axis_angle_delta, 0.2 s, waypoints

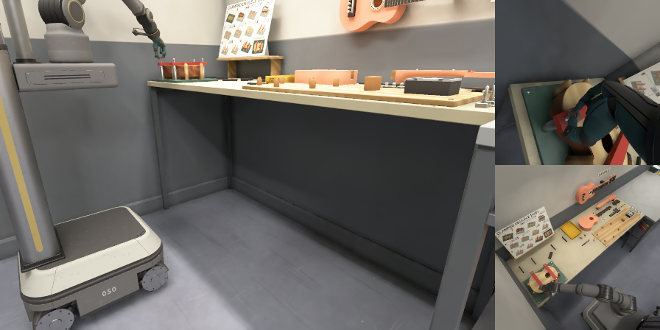R 529 356 914, 1 1 -100, 87 50 2, 9, tips 14 24 91, 15 52 92, 5 38 53. Base. Camera -129 -1201 877, 59 74 -32, 78 -62 -1

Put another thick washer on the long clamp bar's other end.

position: 0.1 0.0 -0.1; gripper: 0.0; thumb: 0.0 0.5 -0.2; index: 0.0 -0.6 -0.3; middle: 0.0 0.0 0.0
base: 0.0 0.0 0.0
